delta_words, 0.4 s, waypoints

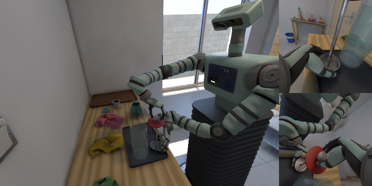R 67 373 548, 0 100 -1, 92 0 -38, 38, tips 13 14 105, 18 65 106, 4 64 105. L 67 567 548, -77 58 -28, -34 0 94, 63, tips 13 -3 105, 17 -78 105, 3 -79 105. Base. Camera 592, -2 39 92, 100 6 0

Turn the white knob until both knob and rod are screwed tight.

R right 0 tipaway 0 close 11t500505500i500494500m500495500 L right 0 tipaway 0 close 15t501475498i499513500m500510499 B500500500
